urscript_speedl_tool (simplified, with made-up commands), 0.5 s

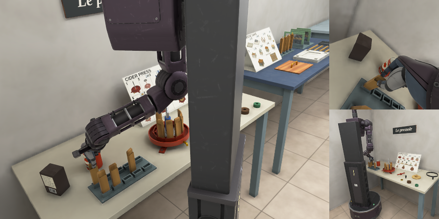R -298 563 705, -3 100 3, -63 -4 78, 4, tips 13 28 105, 13 51 106, 5 37 62, -9 34 55, -18 32 50. Base. Camera 670, -4 47 88, 100 8 0

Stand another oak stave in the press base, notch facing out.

speedl(in_tool([0.000, 0.000, 0.003, 0.00, 0.00, 0.00]), a=5)
rq_move(254)
set_thumb([0.000, 0.007, -0.001])
set_index([0.002, -0.009, -0.001])
set_middle([0.000, 0.000, 0.000])
set_ring([0.000, 0.000, 0.000])
set_little([0.000, 0.000, 0.000])
set_base([0.000, 0.000, 0.000])
